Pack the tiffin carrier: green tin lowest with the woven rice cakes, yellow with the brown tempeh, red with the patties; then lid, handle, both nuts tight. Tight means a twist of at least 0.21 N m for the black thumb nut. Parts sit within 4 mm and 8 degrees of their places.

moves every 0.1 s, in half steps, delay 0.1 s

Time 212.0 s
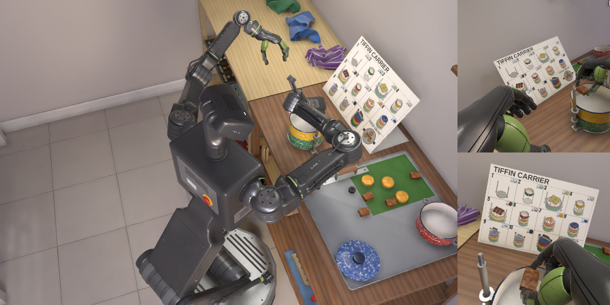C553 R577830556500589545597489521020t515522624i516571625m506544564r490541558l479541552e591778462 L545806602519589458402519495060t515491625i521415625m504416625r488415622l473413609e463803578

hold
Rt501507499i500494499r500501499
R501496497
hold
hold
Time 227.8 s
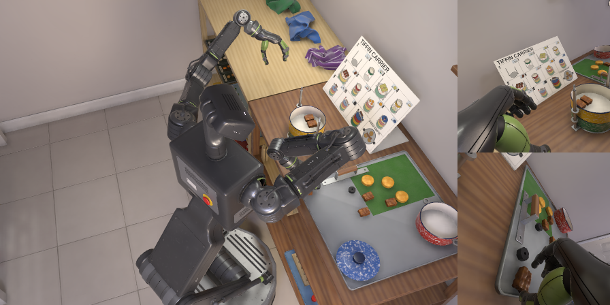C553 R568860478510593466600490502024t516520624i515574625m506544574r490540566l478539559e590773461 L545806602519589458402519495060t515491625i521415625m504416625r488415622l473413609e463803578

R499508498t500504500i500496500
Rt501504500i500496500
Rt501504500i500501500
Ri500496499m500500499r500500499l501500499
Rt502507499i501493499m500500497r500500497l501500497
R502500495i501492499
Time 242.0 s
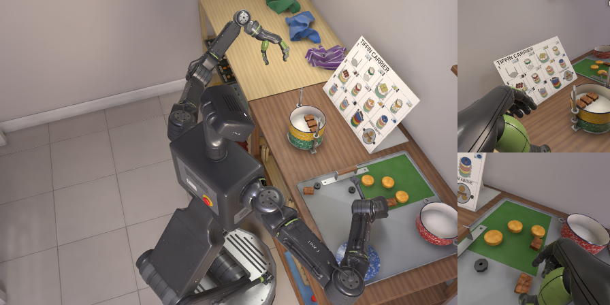C553 R621850452488593536595501530030t515515624i515578625m507543574r490540566l478539560e574795355 L545806602519589458402519495060t515491625i521415625m504416625r488415622l473413609e464803578

hold
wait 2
R498498501
R497498503
hold
hold
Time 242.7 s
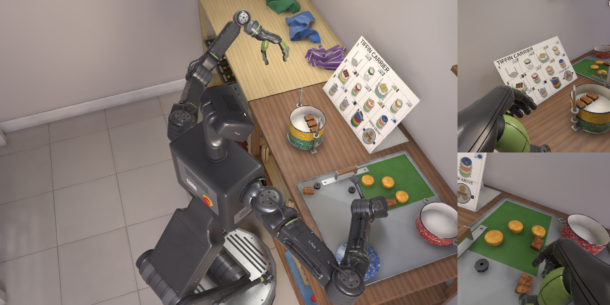C553 R620850452488593536595500530030t515515624i515578625m507543574r490540566l478539560e574795355 L545806602519589458402519495060t515491625i521415625m504416625r488415622l473413609e464803578

hold
R501508502500502500500
R504520505500504500500
R506532504t500505500i500495500m500500499r500500499l501500499
R503540503502502499500t500503500i500497500m499500500r500501500l501500500
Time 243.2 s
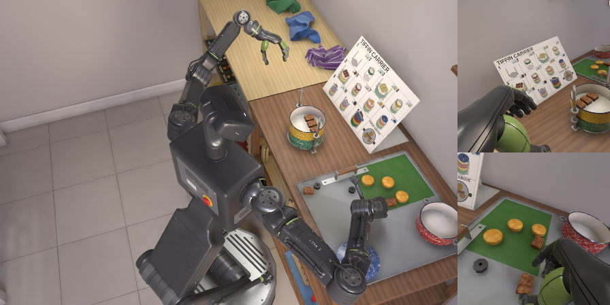C553 R621853453489593536596501529030t515516624i515578625m507543574r490540566l478539560e576794356 L545806602519589458402519495060t515491625i521415625m504416625r488415622l473413609e464803578

R501536502t500504500i500496500m500500499
R498524501t500504500i500496500m500500501r500500501
R497512499499500498500i500495500
R499508498t500504500i500495500
Rt500501500i500499500
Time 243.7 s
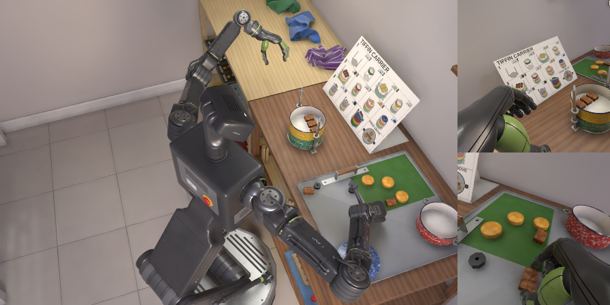C553 R622861453489593536596500528022t515521624i515572625m506543574r490540566l479539560e578794359 L545806602519589458402519495060t515491625i521415625m504416625r488415622l473413609e464803578

Rt500505499i501495499m500500498r500500498l500500499
Rt500507499i501493499m500500497r500500497l500500497
Rt500508499i501492499m500500497r500500497
R497496499m500500497r500500497l501500497
R496482502m500500497r500500497l501500498
R493466505m500500497r500500497l500500498
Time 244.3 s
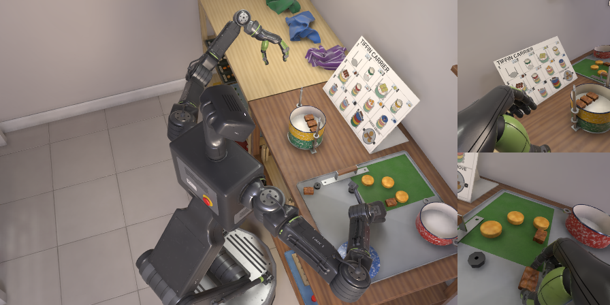C553 R622861453489593536596500528020t515522624i516571626m506543571r490540563l479539557e578794359 L545806602519589458402519495060t515491625i521415625m504416625r488415622l473413609e464803578

R481450521m500500497r500500497l500500498
R468438542
R455436558m500500497r500501498l500501498
R448438566
R446438571
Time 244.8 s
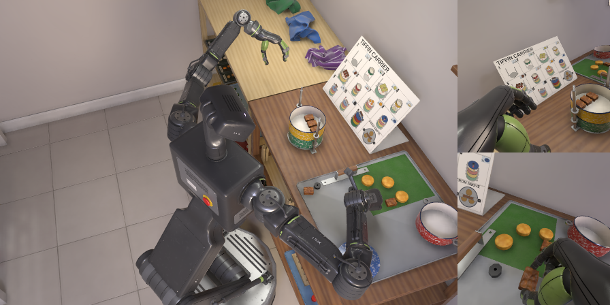C553 R615849461490593536596500528020t515522624i516571626m506543567r490540559l479540554e581793361 L545806602519589458402519495060t515491625i521415625m504416625r488415622l473413609e464803578

R448438570t501507499m500501499r499501499l500501499
R450438576e556466574
R455442578500498500500e554458590
R462446584e550454596
R468450588
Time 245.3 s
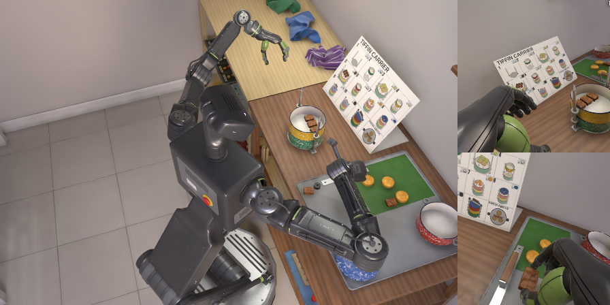C553 R602833481490593536596500528020t515522624i516570626m506544565r490541558l478541552e595786379 L545806602519589458402519495060t515491625i521415625m504416625r488415622l473413609e464803578

R475452594
R480456596
R487460597
R494464598e505466602
R497466599502498499500e496466602
